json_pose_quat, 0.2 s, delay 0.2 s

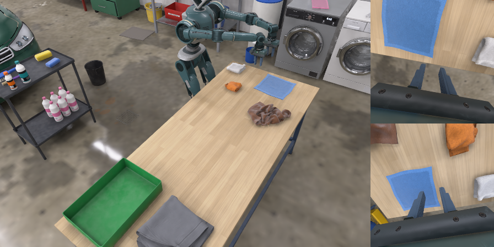R 605 -59 210, 7 1 -100, -100 4 -7, 34. L 621 120 207, 7 -1 -100, -100 5 -7, 32. Base. Camera 1280 -1814 1350, -45 56 -69, 80 60 -4
{"right": {"position": [0.605, -0.059, 0.210], "rotation": [0.031, -0.693, 0.720, -0.020], "gripper": 0.034}, "left": {"position": [0.621, 0.120, 0.207], "rotation": [0.020, -0.690, 0.723, -0.027], "gripper": 0.032}, "base": [0.000, 0.000, 0.000]}

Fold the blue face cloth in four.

{"right": {"position": [0.605, -0.060, 0.204]}, "left": {"position": [0.621, 0.120, 0.201], "rotation": [0.021, -0.690, 0.723, -0.027]}}
